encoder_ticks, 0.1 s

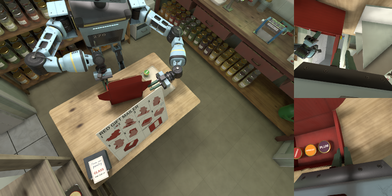R joints 118 35 -96 124 -121 87 -86, 488 -118 62, 49 -3 -87, -5 -100 0, 9. L joints 102 44 -81 72 -25 56 -85, 624 147 133, 12 -96 -26, 99 12 3, 15. Torso joints 414. Base. Camera 988 -118 950, -34 24 -91, 38 92 10
3386,2445,955,3460,669,3035,1069,9,3211,2551,1130,2873,1764,2680,1076,15,414,0,0,2048

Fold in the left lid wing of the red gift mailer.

3387,2444,955,3460,669,3036,1070,0,3206,2552,1136,2888,1756,2689,1050,27,414,0,0,2048
